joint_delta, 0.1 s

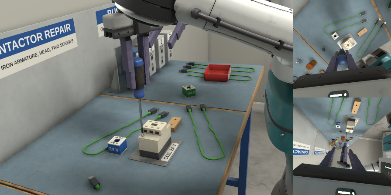R joints 102 78 -96 115 -33 50 119, 431 -145 259, 17 89 -42, -98 19 0, 55. L joints 115 22 -96 92 -67 93 31, 441 64 217, 0 0 -100, -63 -78 0, 29. Torso joints 387. Base. Camera 218 734 478, 27 -88 -40, -96 -26 -7

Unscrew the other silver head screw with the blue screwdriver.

R500500500500500500499500 L478503528501481518217471
